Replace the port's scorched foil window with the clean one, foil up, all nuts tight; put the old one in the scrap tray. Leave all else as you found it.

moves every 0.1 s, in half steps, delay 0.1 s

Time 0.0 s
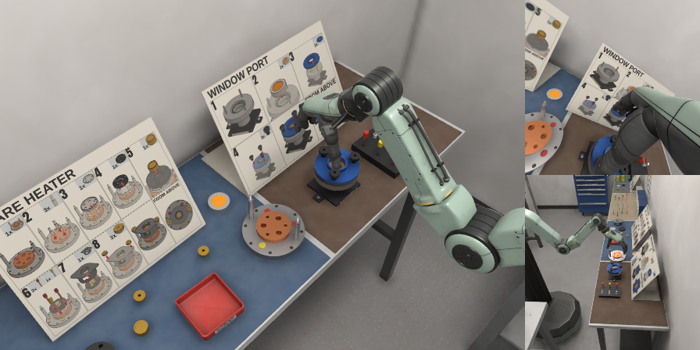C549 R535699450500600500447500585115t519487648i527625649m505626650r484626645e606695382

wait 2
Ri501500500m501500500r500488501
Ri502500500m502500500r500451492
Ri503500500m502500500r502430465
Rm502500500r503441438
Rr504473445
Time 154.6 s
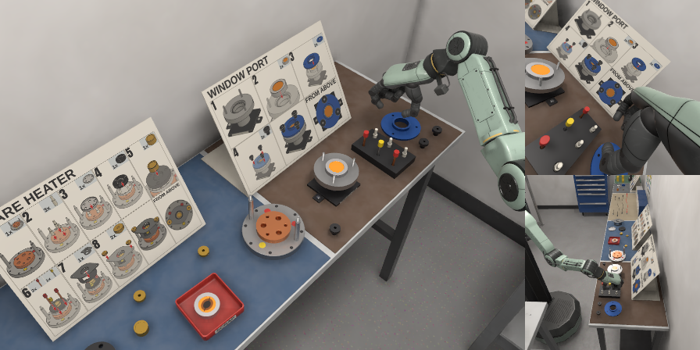C549 R593722504500600499415500553031t520522635i521591637m508552588r486549579e638686411

R549556551502516499500i500501500
R528574529502514499500
R512566512502512499500
R502542504502508499500
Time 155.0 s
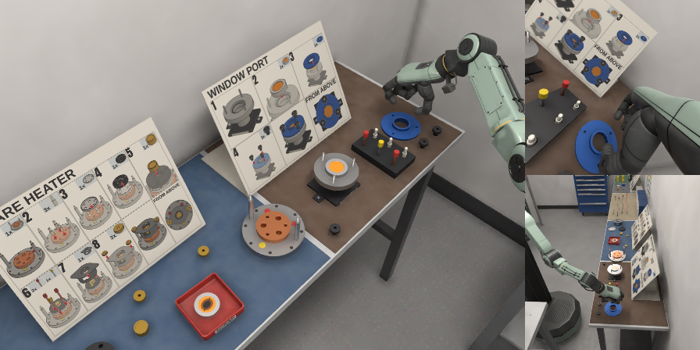C549 R604733516500600499421500562034t520520634i521593636m508552590r486549580e642682416

R499522498502504499500
R499510498
hold
hold
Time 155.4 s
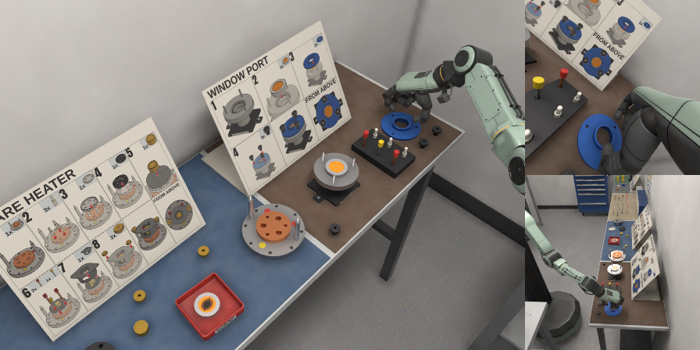C549 R605739516500600499424500565034t520520634i521593636m508552590r486549580e642683416

hold
hold
R500512500
R498522501
R498532501
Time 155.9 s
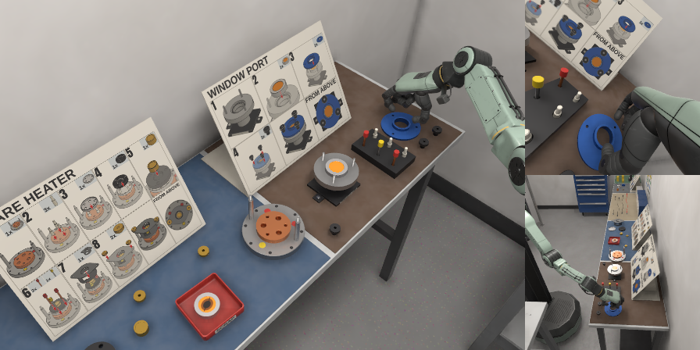C549 R605741516500600500424500565034t520520634i521593636m508552590r486549580e642683415

R498534501
R499528498
R500516500t501502497i500498497
R500510500t502505494i501495494
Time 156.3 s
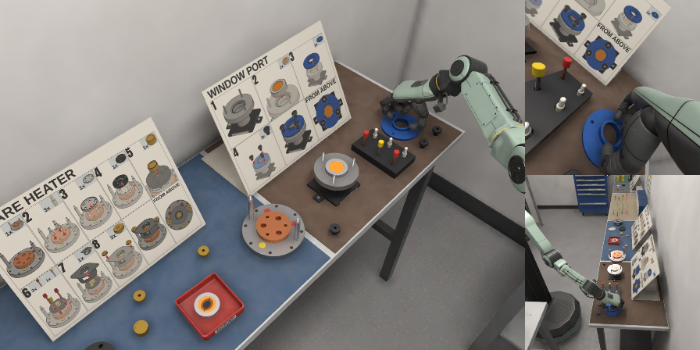C549 R604747516500600499424501565034t520520634i521593636m508552590r486549580e642682416

R500506500
R500506500t500499502i501496498
Rt499500502i500499500
R500506500t499502502i500498501m500500498r500500498
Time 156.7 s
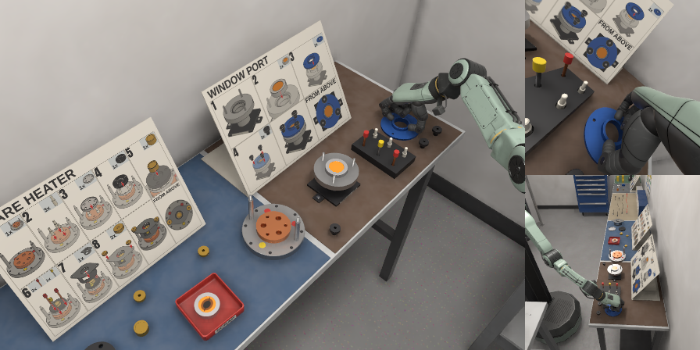C549 R605749516500600500424500565028t522523630i522589630m508552590r486549580e642682416

Rt501506497i501497499m500500497r500500497
R500506500t501507496i501495498m500500496r500500496
Rm500500496r500500497
Ri501494499m500500497r500501497
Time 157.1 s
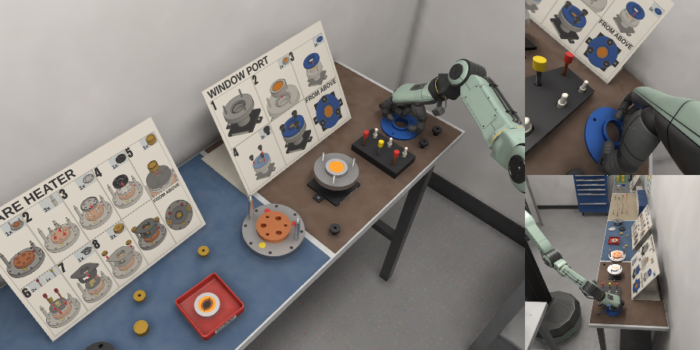C549 R605750516500600500424500565028t522523630i522588630m508552587r486549577e642682416

Rt500507498m500500497
Ri500493499r500501498
hold
R498500501t501508497i501492498m500500499r500500499
R498494501
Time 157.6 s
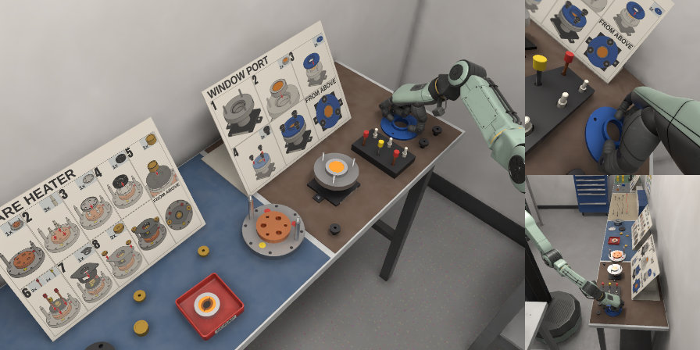C549 R605750516500600500424500565027t522524629i522588630m508553583r486550573e642682416

R500488500t501509497i501491498m500500498r500500498
R500484500
R500480500t500510497i501489497
R500470500t500512496i502487496m500501499
